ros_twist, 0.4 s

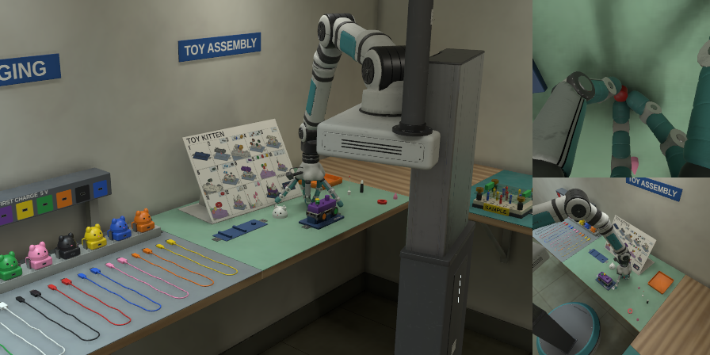R 449 -386 15, 0 0 -100, 26 -97 0, 11, tips 0 -14 147, 109 -35 133, 8 10 147, -8 11 147, -112 -37 129. Base. Camera -467 1634 811, 45 -84 -30, -88 -48 0

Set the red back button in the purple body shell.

twist: {linear: {x: -0.001, y: 0.001, z: 0.026}, angular: {x: 0.00, y: 0.00, z: 0.00}}
gripper: {position: 0.000}
thumb: {thumb_x: 0.000, thumb_y: 0.010, thumb_z: -0.005}
index: {index_x: -0.024, index_y: 0.006, index_z: 0.020}
middle: {middle_x: -0.005, middle_y: -0.008, middle_z: -0.005}
ring: {ring_x: 0.005, ring_y: -0.008, ring_z: -0.005}
little: {little_x: 0.019, little_y: 0.007, little_z: 0.016}
cmd_vel: {linear: {x: 0.000, y: 0.000}, angular: {z: 0.000}}
